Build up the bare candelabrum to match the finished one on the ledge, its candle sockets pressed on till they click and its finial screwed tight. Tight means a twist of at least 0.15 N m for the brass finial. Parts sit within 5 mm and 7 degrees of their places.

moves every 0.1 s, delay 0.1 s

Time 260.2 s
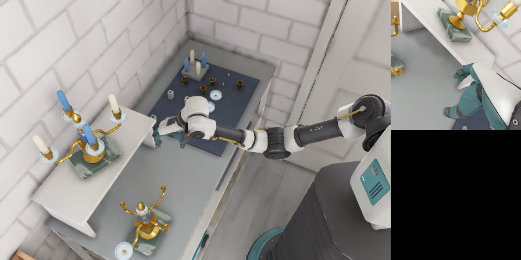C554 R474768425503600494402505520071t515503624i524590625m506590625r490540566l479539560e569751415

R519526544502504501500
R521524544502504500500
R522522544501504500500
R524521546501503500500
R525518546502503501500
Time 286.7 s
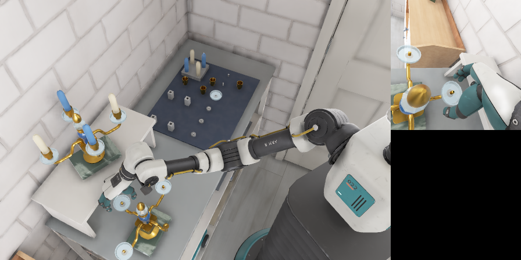C554 R433769369502600497409500458071t515503624i524590626m506590625r490541564l478540558e527747399

R512462511502494500500r500499501l501500501
R522461517503488500500
R528468519504485499500
R530475517505484498500
R526485511505487498500
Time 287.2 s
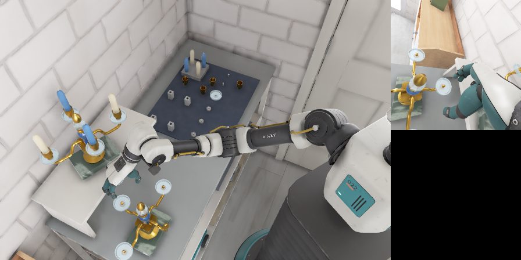C554 R441752375502600501417502445071t515503624i524590626m506590625r490540566l479540559e526741411

R520489507504489499500
R513494503502493499500
hold
hold
hold
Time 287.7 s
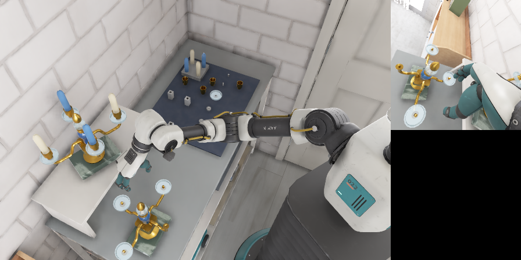C554 R449748379503600507426507433071t515503624i524590626m506590625r490540566l479540559e528737421

hold
B498498497
B495494491
B491490483
B487485474
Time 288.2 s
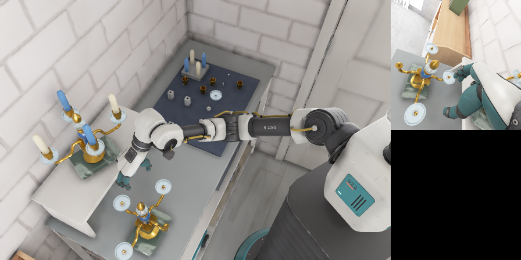C554 R449748381503600508426507433071t515503624i524590626m506590625r490540566l479540559e529737423

B483481467
B480477461
B477474456
B474471451
B472470447
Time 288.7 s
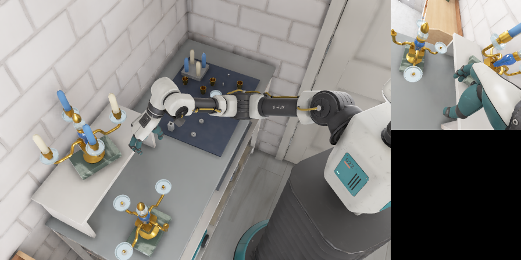C554 R458748417504600507418507444071t515503624i524590626m506590625r490540566l479540559e542737448

B471468444
B470468443
B471468444
B472469447
B473470449
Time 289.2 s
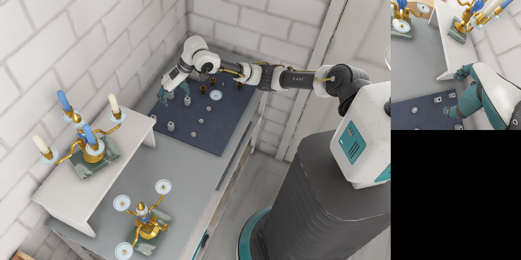C554 R481748470505600506408507461071t515503624i524590626m506590625r490540566l479540559e569737482

B475473453
B479477459
B482480465
B485483472
B489488479
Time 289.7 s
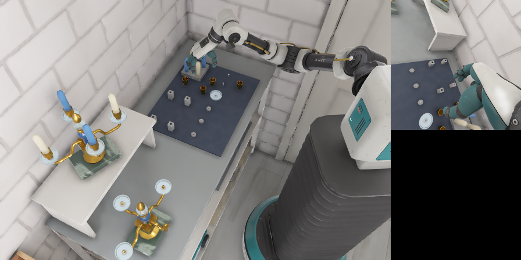C554 R507748508506600505403507477071t515503624i524590626m506590625r490540566l479540559e595737505

B494493487
hold
hold
hold
hold
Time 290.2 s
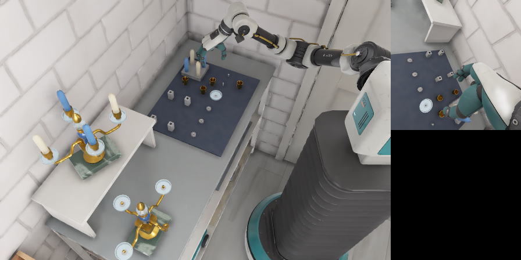C554 R514748516506600505402507481071t515503624i524590626m506590625r490540566l479540559e602738510

hold
hold
hold
hold
hold
